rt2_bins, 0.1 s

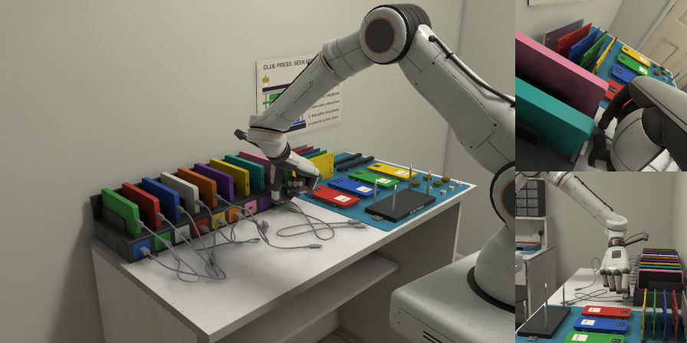R 745 -14 20, 15 2 -99, 16 -99 1, 1, tips 25 50 155, 26 81 157, 9 64 90, -15 61 80, -31 59 72. Base. Camera -287 748 572, 79 -51 -34, -55 -84 -2

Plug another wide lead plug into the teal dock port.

0 128 129 129 128 128 128 255 128 128 128 128 128 128 128 128 128 128 128 128 128 128 128 128 128 128
